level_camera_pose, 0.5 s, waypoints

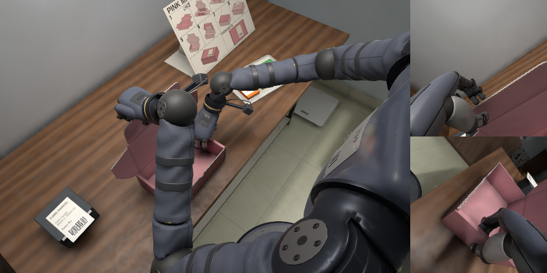R -11 828 541, -4 99 14, -53 10 -84, 4, tips 16 39 124, 24 58 124, 6 57 122, -10 44 55, -22 42 51. L -173 574 454, -23 96 18, 75 29 -59, 21, tips 15 -27 124, 24 -65 125, 6 -63 125, -10 -40 66, -22 -39 59. Base. Camera 1648, -1 83 56, 100 2 0
R497707385496599514447510416004t500500500i500500500m500500500r500500500l500500500 L457644363477596518575529441021t500500500i500500500m500500500r500500500l500500500 B500500500

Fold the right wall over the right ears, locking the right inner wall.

R497709386497599514447510416000t502522491i498489496m500495498r500499501 L457648364478596517576528441007t500494500i500509500m500510500
